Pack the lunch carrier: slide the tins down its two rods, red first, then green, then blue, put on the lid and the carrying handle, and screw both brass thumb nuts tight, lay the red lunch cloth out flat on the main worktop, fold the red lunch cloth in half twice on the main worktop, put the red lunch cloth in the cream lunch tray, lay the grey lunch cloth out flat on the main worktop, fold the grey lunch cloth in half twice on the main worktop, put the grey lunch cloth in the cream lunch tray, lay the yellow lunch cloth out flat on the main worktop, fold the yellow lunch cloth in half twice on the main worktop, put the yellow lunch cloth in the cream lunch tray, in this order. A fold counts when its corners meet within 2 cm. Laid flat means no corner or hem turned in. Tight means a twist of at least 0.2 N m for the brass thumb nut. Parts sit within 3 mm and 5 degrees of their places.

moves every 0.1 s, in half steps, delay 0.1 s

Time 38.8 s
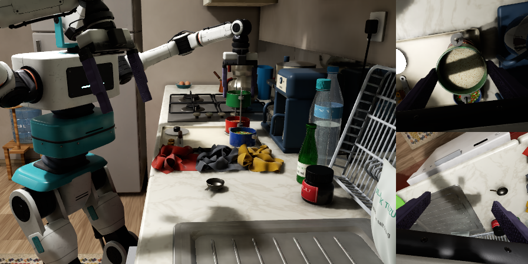C518 R461554451532593481550500587128e369511445 L541580607500600500600500506101e484530652

L498508499
L498510499
L500510500
L500510500
L499508502
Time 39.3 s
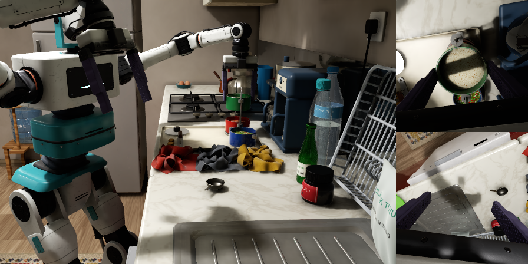C518 R461554451532593481550500587128e369512445 L541583606500600500600500506101e483530652

L499508502
L500508500
L500510500
L500510500
L500510500
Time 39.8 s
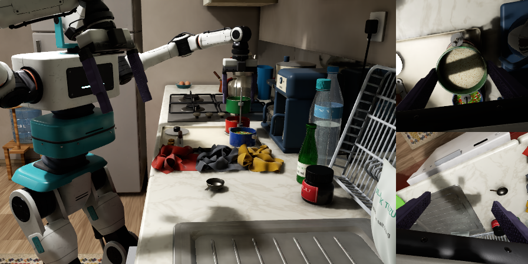C518 R461554451532593481550500587128e369512445 L541586607500600500600500506101e483532653

L500508500
L498508499
L498508499
L500510500
L500510500
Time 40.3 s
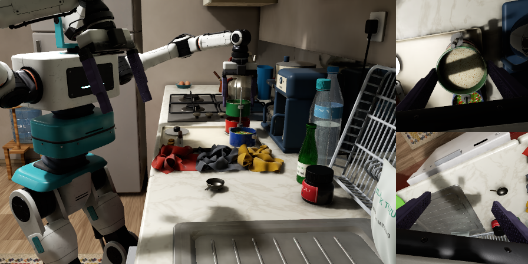C518 R461554451532593481550500587128e369512445 L541589607500600500600500506101e484533654

L500510500
L500508500
L500508500
L500510500
L499510502
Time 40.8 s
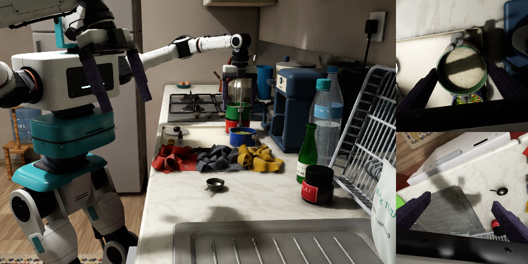C518 R461554451532593481550500587128e369512445 L541592607500600500600500506101e484534654

L499508502
L498508499
L500510497
L500512500
L500498500
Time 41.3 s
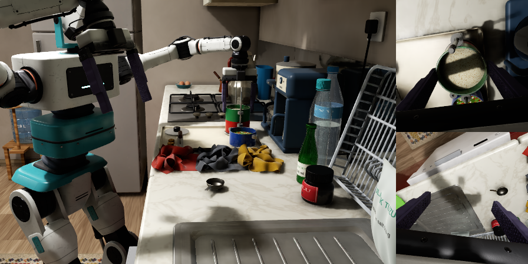C518 R460554451532593481550500587128e369511445 L541594607500600500600500506101e484535655

hold
hold
hold
hold
hold
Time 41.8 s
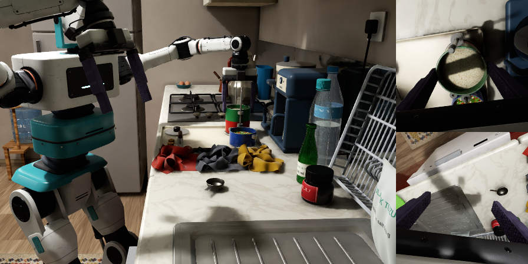C518 R461554451532593481550500587128e369512445 L541594607500600500600500506101e484535655

L500500500500500500511
hold
hold
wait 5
L500492500
L500482500500500500503
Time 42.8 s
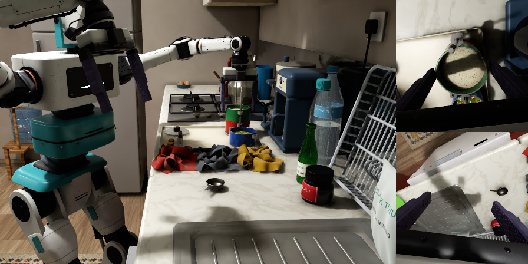C518 R461554451532593481550500587128e369512445 L541594607500600500600500506112e484535655

L500468500
L501460496
L500468477500492500500
L500486459500484500500
L500498449500480500500
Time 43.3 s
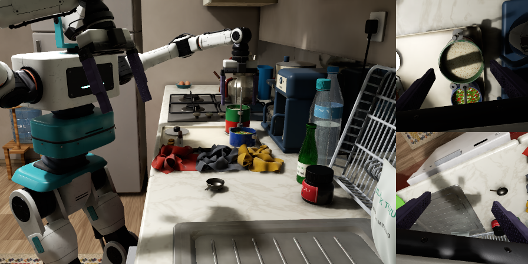C518 R461554451532593481550500587128e369512445 L541586603500600500599500510115e484532652

L503500446500480500500
L503500446500480500503e514482460
L500502446500478500500
L502502447500478500500
L502506450500478500500
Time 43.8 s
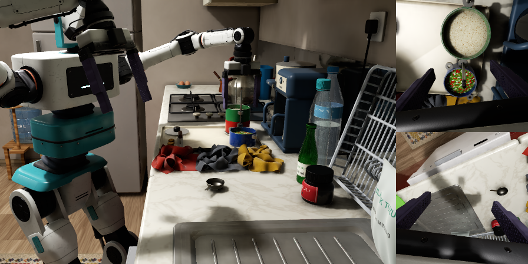C518 R461554451532593481550500587128e369511445 L541586589500600500595500530115e488529642

L502514456498476499500
L502520460498474499500
L502522463500474500500
L503524464500474500500
L503526464498476499500
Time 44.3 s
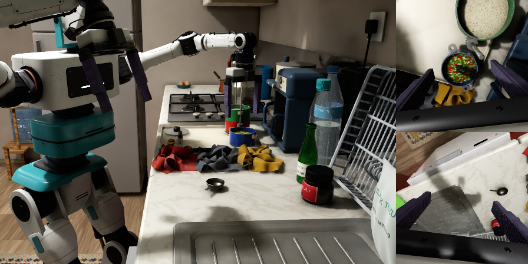C518 R461554451532593481550500587128e369511445 L542591577500600501586500552118e491529633

L502528468498478499500
L501538483e504506488
L501550496500496500500
L500552500
L500550500
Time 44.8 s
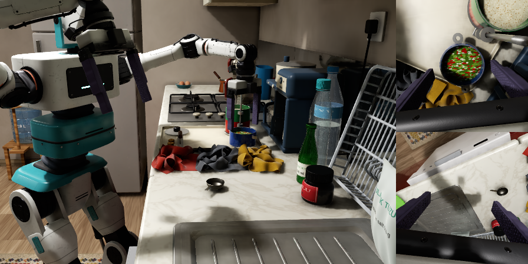C518 R460554451532593481550500587128e369512445 L542602572500600500578500563118e493531629

L500536500
L500522500
L500510500
hold
hold
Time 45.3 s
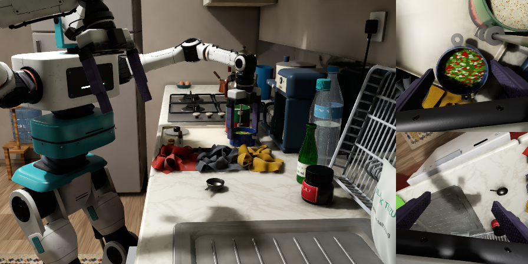C518 R461554451532593481550500587128e369512445 L542609572500600500578500562118e494535629

L500500500500500500460
L500500500500500500460
L500500500500500500460
hold
L500500500500500500460
L500500500500500500490
L500500500500500500490
L500500500500500500490
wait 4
L500490500
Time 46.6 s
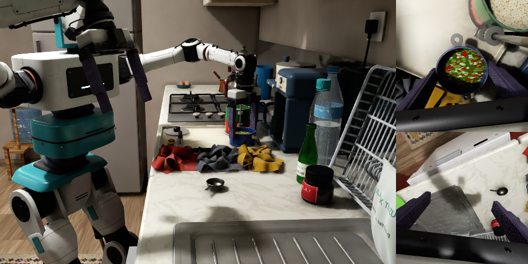C518 R461554451532593481550500587128e369512445 L542609572500600500578500562101e494535629

L500480500
L500460500
L497446500e494474498
L490438500
L480438502
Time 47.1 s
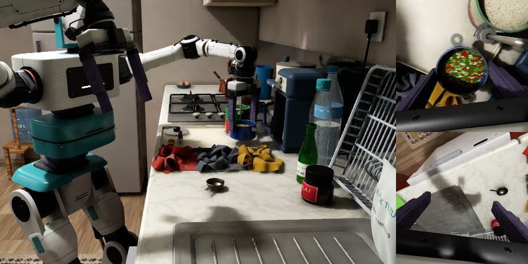C518 R461554451532593481550500587128e369511445 L542600572500600500578500562101e493532629

L473440501
L472442503
L472444503
L473444504e485474509
L473448514500506500500
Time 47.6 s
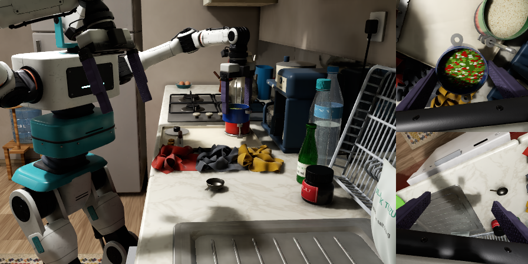C518 R461554451532593481550500587128e369511445 L535584572500600500578500562101e491526632

L469456526500512500500
L470462537500516500500
L469464542502518501500
L469466544502520501500
L470468543500520500500
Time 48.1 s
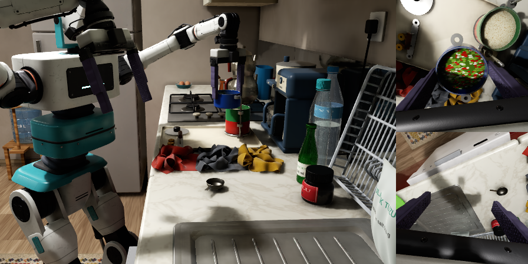C518 R461554451532593481550500587128e369512445 L526573581500600500586500551101e486522641

L478472544499520502500
L488478544502522501500e483498530
L499484543502524501500
L506488541502526501500
L510492542500526500500
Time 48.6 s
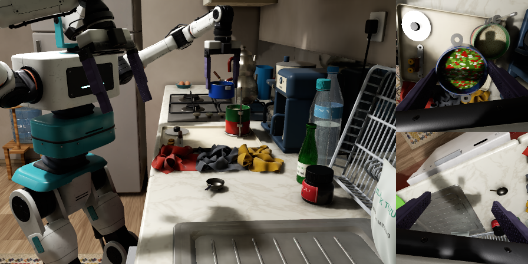C518 R461554451532593481550500587128e369511445 L523567593500600500595500532101e482523651

L512492543500526500500
L512490543500526500500
L514492540500526500500
L531496528500516500500
L549498516501506498500
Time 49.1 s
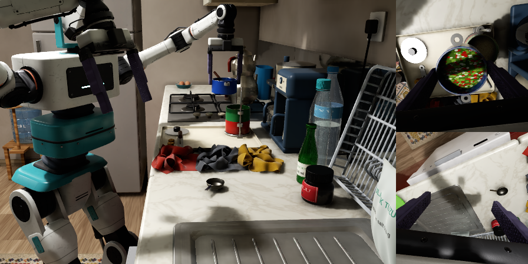C518 R461554451532593481550500587128e369512445 L527566604500600500600500508101e480527656

L556500507
L556502504
L542500503
L526500503
L512498502
